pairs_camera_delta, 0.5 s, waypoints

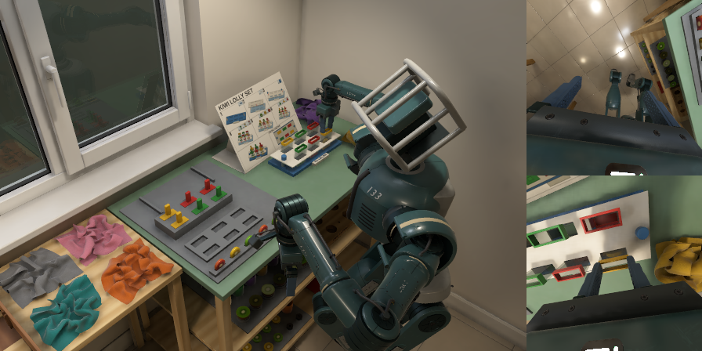R 272 -206 1989, -1 80 60, 68 -44 59, 44. L 61 243 1154, -1 80 60, -7 -60 80, 110. Base. Camera 1136, 0 -80 -60

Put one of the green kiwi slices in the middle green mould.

R: position x=+3 y=-6 z=-9 rotation rx=-0.1 ry=+0.0 rz=+0.0 grip=+6 | base forward=+0 left=+0 turn_left=+0.0
